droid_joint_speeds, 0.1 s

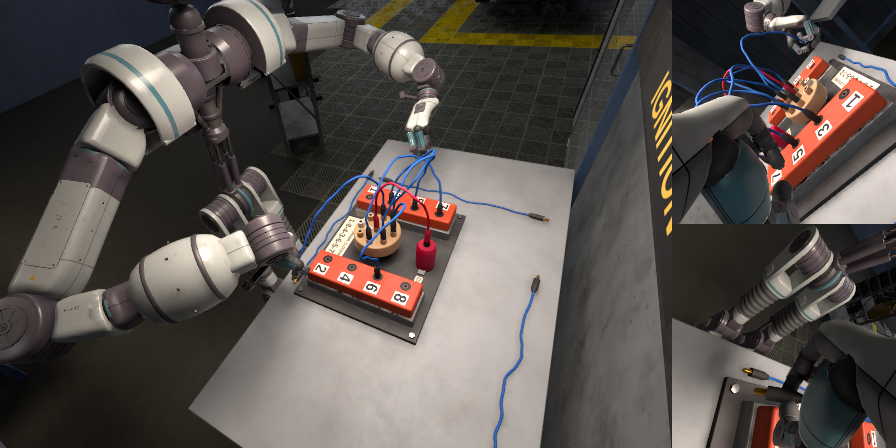R joints 32 66 -41 131 96 -80 -113, 367 -204 108, 31 30 -90, -89 42 -16, 0, tips 22 45 131, 27 72 134, 9 55 80. L joints 32 77 -38 114 121 -46 -85, 523 299 163, 32 -25 -91, 2 96 -26, 6, tips 24 -39 133, 26 -77 135, 9 -54 93. Torso joints 562. Base. Camera 799 -596 807, -43 57 -70, 87 48 -14

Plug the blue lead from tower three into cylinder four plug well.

[-0.39, 0.26, 0.26, 0.16, 0.24, 0.80, -0.15, 1.00, 0.000, 0.000, 0.000, 0.000, 0.000, 0.000, 0.000, 0.000, 0.000, 0.00, 0.00, 0.00, 0.00, 0.00, 0.00, 0.00, 0.95, 0.000, 0.000, 0.000, 0.000, 0.000, 0.000, 0.000, 0.000, 0.000, 0.000, 0.000, 0.000, 0.00]
